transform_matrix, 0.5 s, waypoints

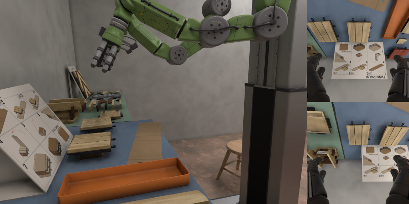R 669 -184 1116, 45 3 -89, -7 100 0, 126, tips 18 -89 137, 18 89 137, -18 89 137, -18 -89 137. L 671 60 1117, 45 0 -89, 1 100 0, 126, tips 18 89 137, 18 -89 137, -18 -89 137, -18 89 137. Base. Camera 626 776 1125, -19 -96 -19, -98 20 -4
right matrix: -0.890 -0.067 0.451 0.669 -0.060 0.998 0.029 -0.184 -0.452 -0.002 -0.892 1.116; gripper: 0.126; thumb: 0.018 -0.089 0.137; index: 0.018 0.089 0.137; middle: -0.018 0.089 0.137; ring: -0.018 -0.089 0.137
left matrix: -0.891 0.010 0.454 0.671 0.009 1.000 -0.005 0.060 -0.455 0.000 -0.891 1.117; gripper: 0.126; thumb: 0.018 0.089 0.137; index: 0.018 -0.089 0.137; middle: -0.018 -0.089 0.137; ring: -0.018 0.089 0.137
base: 0.000 0.000 0.000

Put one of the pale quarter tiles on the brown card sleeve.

right matrix: -0.891 -0.066 0.450 0.670 -0.059 0.998 0.029 -0.184 -0.451 -0.001 -0.893 0.984
left matrix: -0.891 0.010 0.455 0.672 0.009 1.000 -0.004 0.061 -0.455 0.000 -0.891 0.985; thumb: 0.018 0.090 0.137; ring: -0.018 0.089 0.136
